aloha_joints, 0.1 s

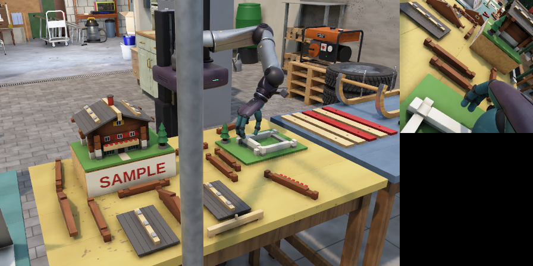R joints -75 85 -72 105 51 58 80, 456 63 75, 2 -1 -100, -3 -100 1, 44, tips 15 17 124, 24 76 125, 6 76 125, -10 40 65, -22 40 59. Torso joints 787. Base. Camera 1503 -728 616, -81 44 -38, 48 88 0
[-1.310, 1.481, -1.258, 1.832, 0.886, 1.013, 1.401, 0.46, 0.015, 0.017, 0.124, 0.024, 0.076, 0.125, 0.006, 0.076, 0.125, -0.010, 0.040, 0.065, -0.022, 0.040, 0.059, 0.787, 0.000, 0.000, 0.000]

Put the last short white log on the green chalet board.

[-1.306, 1.440, -1.291, 1.962, 0.912, 0.991, 1.428, 0.45, 0.015, 0.017, 0.124, 0.024, 0.076, 0.125, 0.006, 0.076, 0.125, -0.010, 0.040, 0.066, -0.022, 0.040, 0.059, 0.787, 0.000, 0.000, 0.000]
